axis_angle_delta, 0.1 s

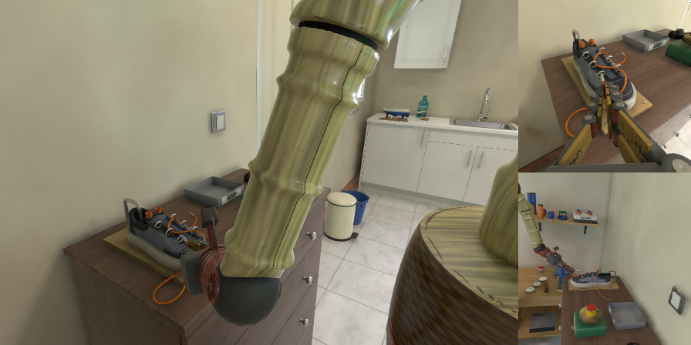R 582 -68 89, 58 -71 -40, -77 -64 1, 3. Base. Camera 354 389 440, 18 -92 -33, -98 -20 1

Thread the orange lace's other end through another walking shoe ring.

position: 0.0 0.0 0.0; rotation: -0.29 0.95 -0.11 0.1; gripper: 0.0
base: 0.0 0.0 0.0
